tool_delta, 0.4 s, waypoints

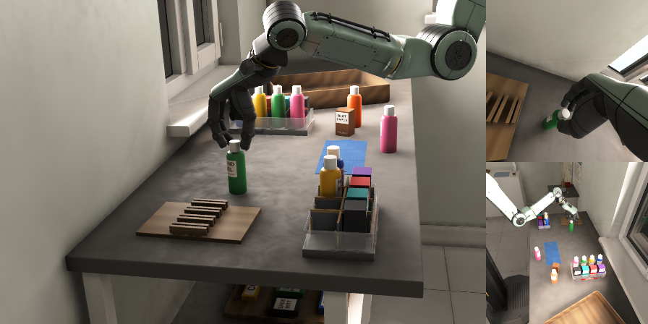R -39 367 1167, 0 100 0, -76 0 65, 30, tips 19 31 149, 31 80 150, 9 81 150, -13 49 80. Base. Camera 482, -2 34 94, 100 6 0

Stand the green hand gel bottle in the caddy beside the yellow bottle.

R500500504500500500492t500505500i500495500m500494500r500500500
